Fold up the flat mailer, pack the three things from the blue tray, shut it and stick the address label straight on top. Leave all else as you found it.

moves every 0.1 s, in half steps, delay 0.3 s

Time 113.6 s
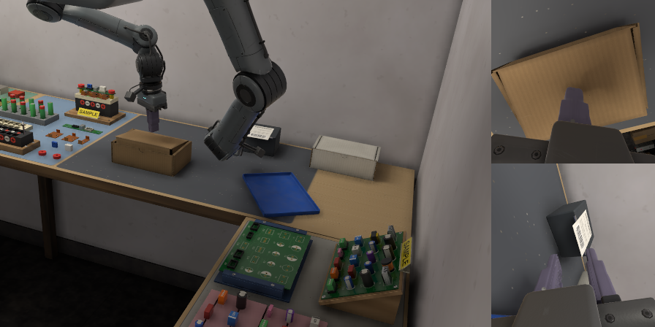C525 R518660643523531592510405529034e514582532 L439658634508600503580496440000e363565626

L495518479495486497500
R502502498 L498516490
L499516496
L500518498
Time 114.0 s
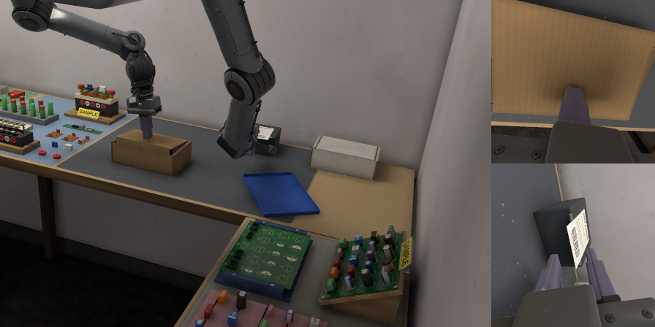C525 R523663651522531593507405530034e510582541 L437662627514599496595486471000e357569621

L500518500
L500516500
L500512500
L500494500
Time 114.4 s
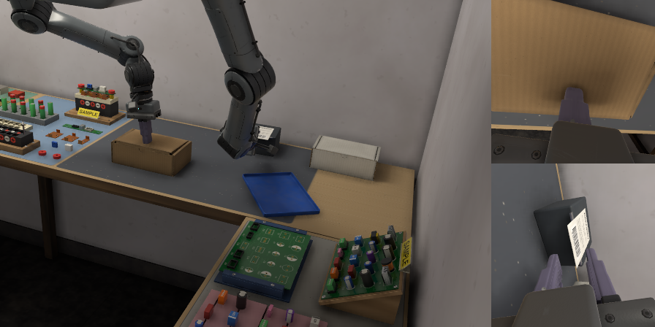C525 R523663651522531592508405530034e510582541 L437665626514599496595486471000e357570620

L494474503
L471458510505498495500
L442456519513498492500
L405470529517498489500e373472501
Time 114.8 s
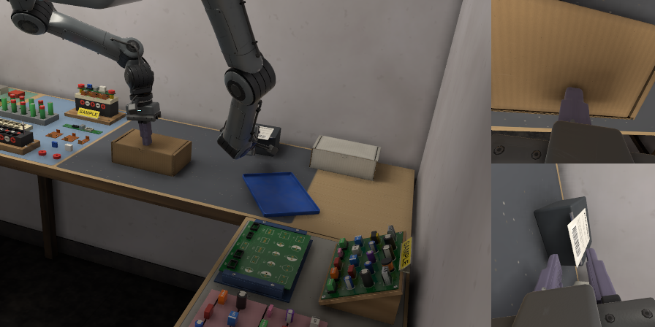C525 R523663651522531592508405530034e510582541 L436664626514599496595486471000e356570620

L388484535518496485500e355460490
L398492532516496487500
L426496521513498490500
L465498511
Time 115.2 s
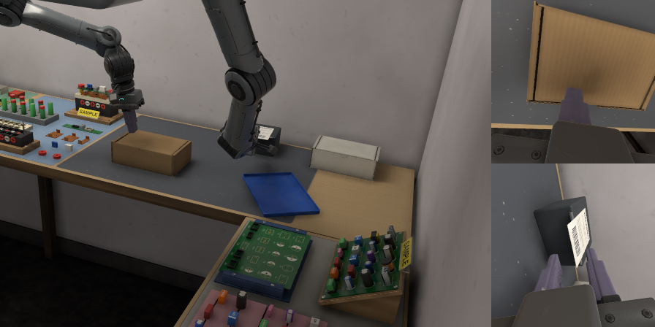C525 R523663651522531592508405530034e510582541 L418657632522597508594481471000e331564620

R502500500
hold
L500500500
L498500500
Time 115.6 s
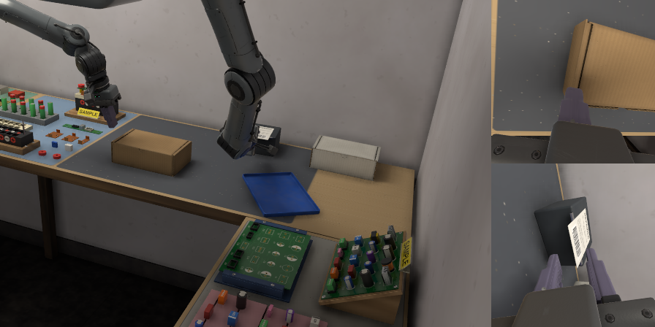C525 R523663651522531592508405530034e510582541 L408656635526596514593479471000e319560617

hold
R500500502
hold
hold
hold
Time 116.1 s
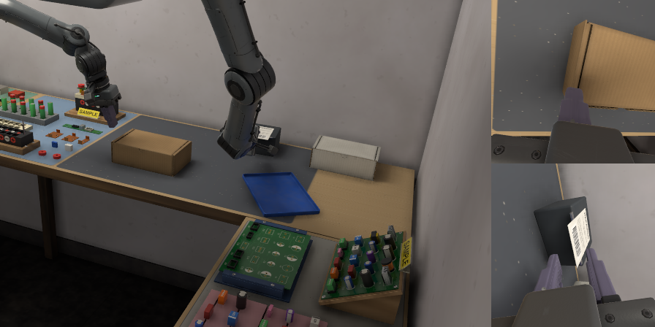C525 R523663651522531592508405530034e510582541 L408656635526596514593479471000e319560617

R504504514
R506508529
R508512541
R511516543
R510514537
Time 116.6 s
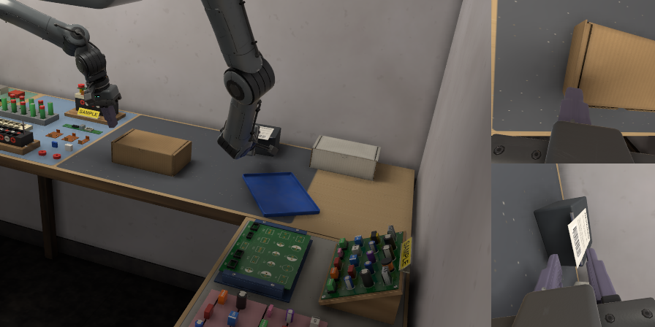C525 R523664653522531592507405530034e508583545 L408656635526596514593479471000e319560617

R506508527
R504506512
R503502504
hold
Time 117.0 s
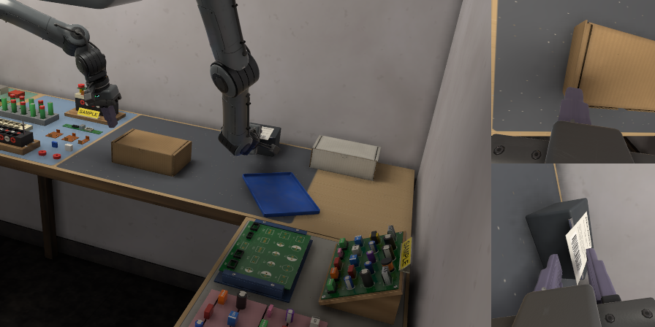C525 R525667662522531593508405530034e498582558 L408656635526596514593479471000e319560617

hold
hold
R500502500500500500466
hold
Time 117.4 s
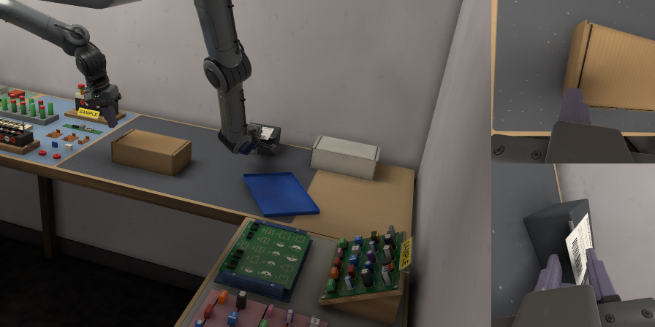C525 R526667663522531592508405530034e496582559 L408656635526596514593479471000e319560617

hold
hold
hold
hold
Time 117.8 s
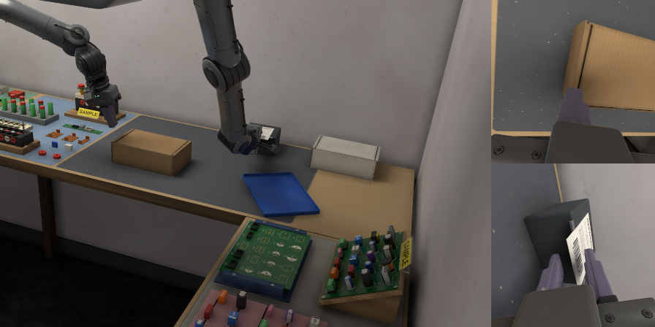C525 R526667663522531592508405530016e496581560 L408656635526596514593479471000e319560617

hold
hold
hold
hold
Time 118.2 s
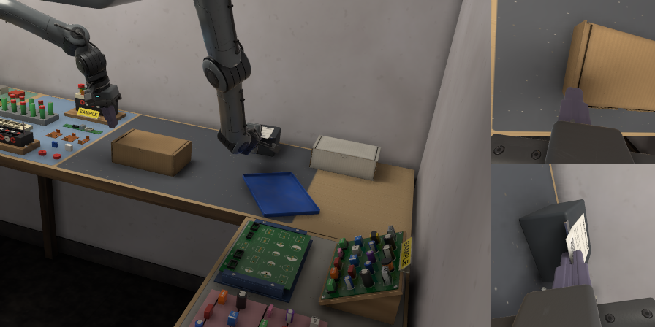C525 R526666663523528593507404527002e496582559 L408656635526596514593479471000e319560617

R499506496
R498498490
R495492479
R491480465e571494437
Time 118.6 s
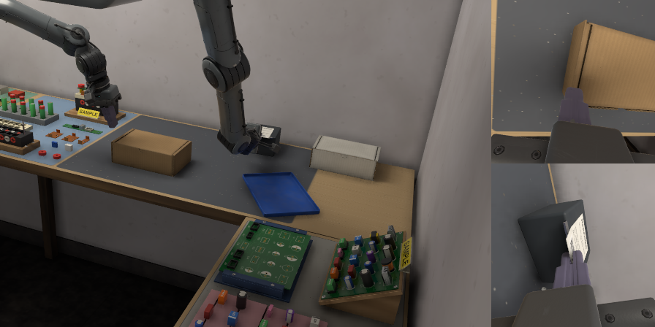C525 R526665663523528593507404527000e498582558 L408656635526596514593479471000e319560617

R489468455
R486462446
R482464438500492500500
R478466439500480500500
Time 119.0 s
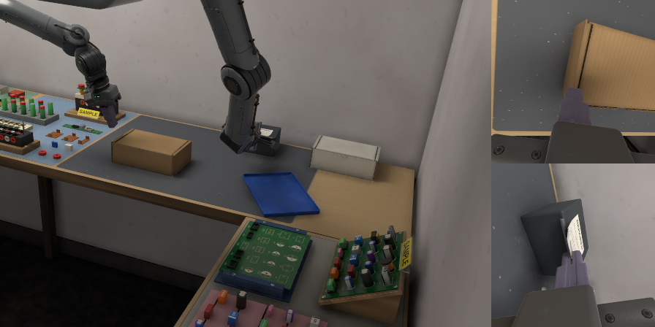C525 R524661656523531592508405530000e512581545 L408656635526596514593479471000e319560617

R462466437498462498500
R435470433495444497500
R416476438496436499500
R403484450496434499500
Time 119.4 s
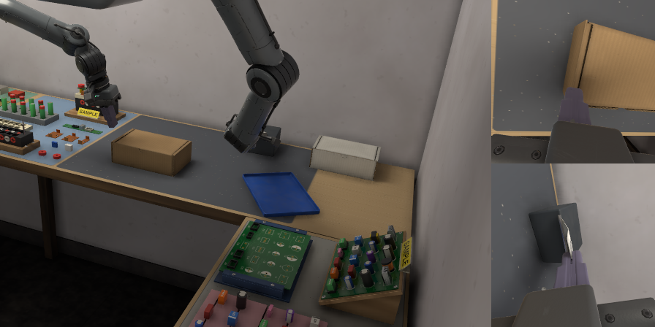C525 R518653642509532594502405532000e527574530 L408656635526596514593479471000e319560617

R395488459498432498500
R393490464498432498500
R391492472496434499500e522470549
R388492483494434499500
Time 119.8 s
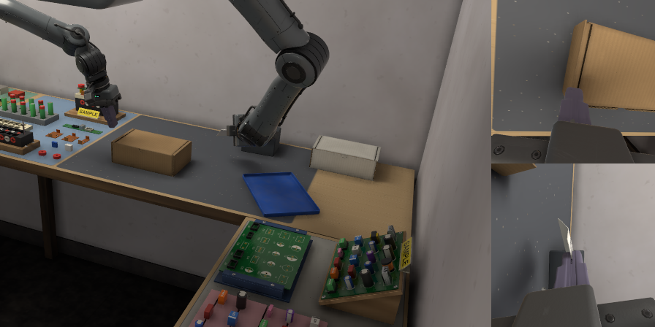C525 R498649630465536586484407532000e539563527 L408656635526596514593479471000e319560617

R388492497495432497500
R388494507495434497500
R390496521496440499500
R393496530496448499500
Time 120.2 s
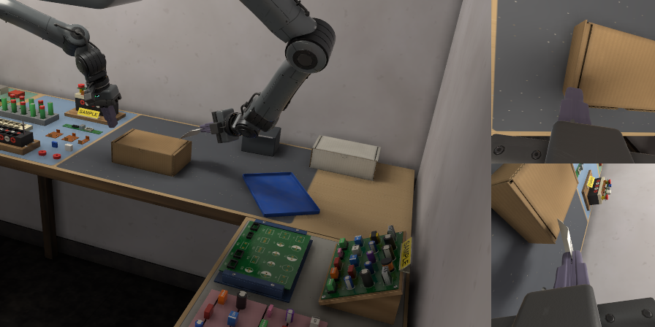C525 R474648625429540559468408524000e541558539 L408656635526596514593479471000e319560617

R413496529498468498500
R438498520
R471502506
R490498503
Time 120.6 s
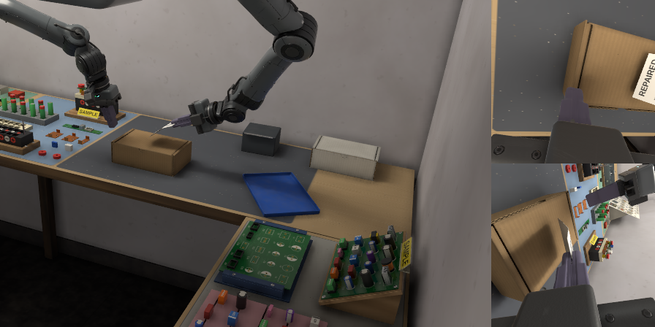C525 R452647630414542529460409513000e533559560 L408656636526596514593479471000e319560617

hold
hold
R500514500 L521502503501500504500
R500528502 L542502508501500508500
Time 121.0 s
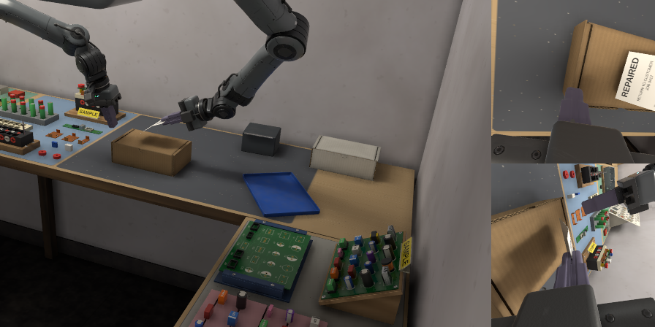C525 R449647631414542529460409513000e531560562 L408656635526596514593479471000e319560617

R502538502 L562502511502502510500
R500542500 L569504512502502514500
R500546498 L573506513502500514500e600520519
R502546502 L572508509502500514500e601516515
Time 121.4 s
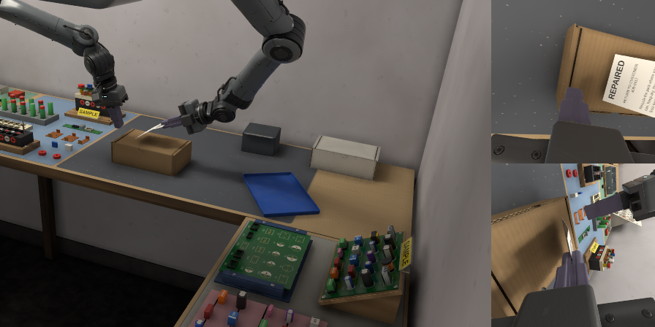C525 R449652631414542529460409513000e527562563 L416657637521597514594484470000e329564619

R500538500 L569516504502502514500e600516505
R498526498 L566524494502502512500e596514495
R500512500 L551524490502500510500e578510492
L533522489501500508500
